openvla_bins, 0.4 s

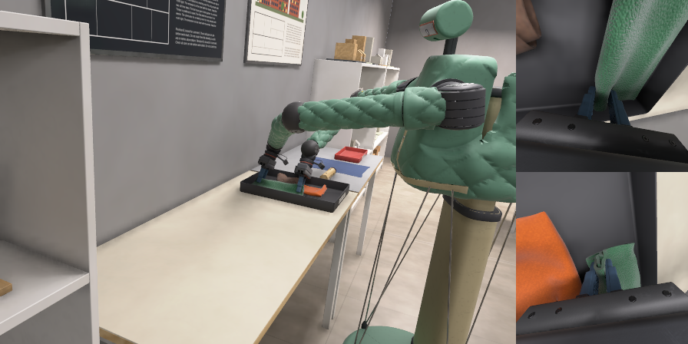R 197 87 1870, -26 95 -15, -36 -24 -90, 13. L 12 43 1963, -38 93 0, -36 -14 -92, 24. Base. Camera 618, 8 -96 -28

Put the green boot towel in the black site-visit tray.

136 101 132 136 130 125 94 133 102 125 134 129 125 94 128 128 128
